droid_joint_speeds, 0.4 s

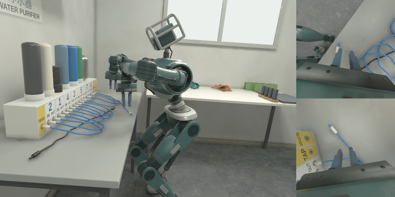R joints 107 57 -96 130 -80 104 0, 331 -244 87, -2 -23 -97, -96 29 -4, 21. L joints 102 37 -95 129 -80 100 6, 318 150 65, -1 24 -97, 100 8 1, 23. Torso joints 255. Base. Camera 579 1187 363, -34 -91 -23, -94 33 7

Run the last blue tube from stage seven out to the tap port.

[-0.09, 0.52, -0.03, 0.06, -0.42, 0.01, -1.47, 0.81, -0.01, -0.17, 0.03, 0.10, 0.07, -0.03, 0.27, 0.79, 0.000, 0.000, 0.000, 0.000]
